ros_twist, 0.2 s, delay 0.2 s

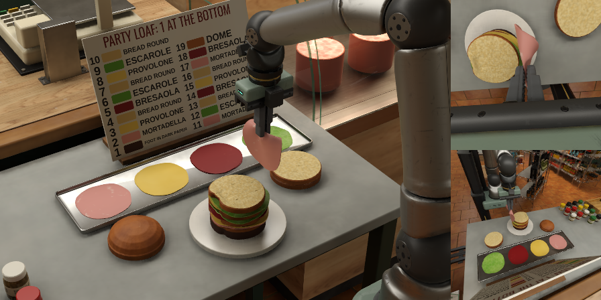R 72 -446 212, 0 -1 -100, -100 0 0, 4. Camera 820 605 1070, -43 -69 -58, -84 53 -1

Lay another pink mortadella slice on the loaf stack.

twist: {linear: {x: -0.035, y: 0.028, z: -0.024}, angular: {x: 0.00, y: 0.00, z: 0.00}}
gripper: {position: 0.000}
